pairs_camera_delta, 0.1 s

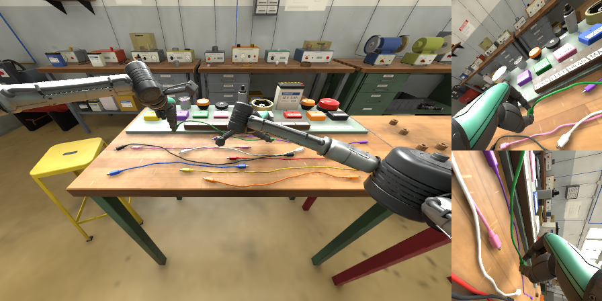R 159 -48 560, 70 50 51, -4 -69 73, 1, tips 15 35 124, 16 57 126, 6 45 63, -10 42 57, -22 41 51. L -185 -87 541, -2 70 71, 16 70 -69, 1, tips 14 -35 124, 16 -58 125, 6 -44 67, -10 -41 60, -21 -40 54. Base. Head 0 27. Camera 1220, 0 -77 -64

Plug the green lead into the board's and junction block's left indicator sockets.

R: position x=-6 y=-3 z=-4 rotation rx=+1.0 ry=-1.8 rz=+3.7 grip=-1 thumb thumb_x=+1 thumb_y=+10 thumb_z=-3 index index_x=+2 index_y=-11 index_z=-4 middle middle_x=+0 middle_y=+0 middle_z=-1 ring ring_x=-1 ring_y=+1 ring_z=-1 little little_x=+0 little_y=+0 little_z=+0 | L: position x=+2 y=-6 z=-3 rotation rx=+1.0 ry=+0.1 rz=-2.5 grip=-1 thumb thumb_x=+1 thumb_y=-5 thumb_z=-1 index index_x=+1 index_y=+4 index_z=-1 middle middle_x=+0 middle_y=+0 middle_z=+0 ring ring_x=+0 ring_y=+0 ring_z=+0 little little_x=+1 little_y=+0 little_z=+1 | base forward=+0 left=+0 turn_left=+0.0
